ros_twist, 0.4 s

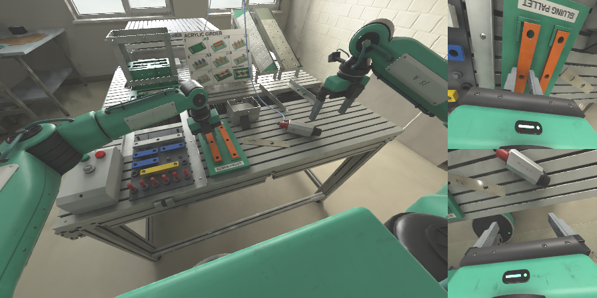R 449 -491 181, 0 -1 -100, 0 -100 1, 110. L 585 -112 44, 2 -20 -98, -1 -98 20, 25. Camera 131 -26 485, 65 -20 -74, -30 -95 0

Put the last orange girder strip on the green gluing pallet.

right_twist: {linear: {x: 0.000, y: 0.000, z: 0.000}, angular: {x: 0.00, y: 0.00, z: 0.00}}
right_gripper: {position: 0.110}
left_twist: {linear: {x: -0.002, y: 0.004, z: -0.006}, angular: {x: 0.00, y: 0.05, z: -0.01}}
left_gripper: {position: 0.000}
